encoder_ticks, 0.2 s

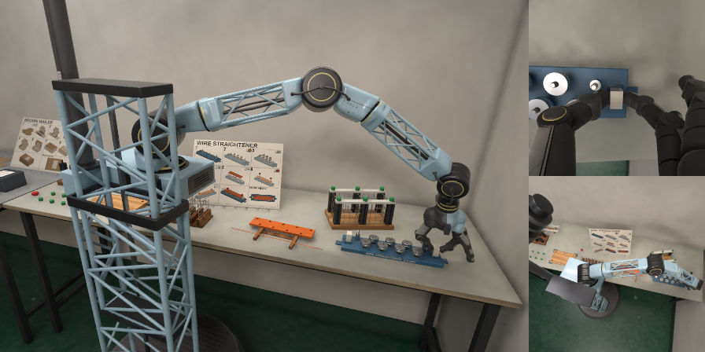R joints 65 69 -18 58 41 52 -13, 386 -851 55, 28 -4 -96, 11 -99 7, 17, tips 0 -22 175, 30 95 177, 0 18 178, -30 95 176. Torso joints 576. Base. Camera -694 -687 653, 85 38 -36, 41 -91 2
2790,2838,1846,2713,2510,2645,1902,17,0,-22,175,30,95,177,0,18,178,-30,95,176,576,0,0,2048

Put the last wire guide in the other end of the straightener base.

2790,2833,1845,2714,2509,2648,1903,20,0,-24,175,30,95,176,0,19,178,-30,95,176,576,0,0,2048
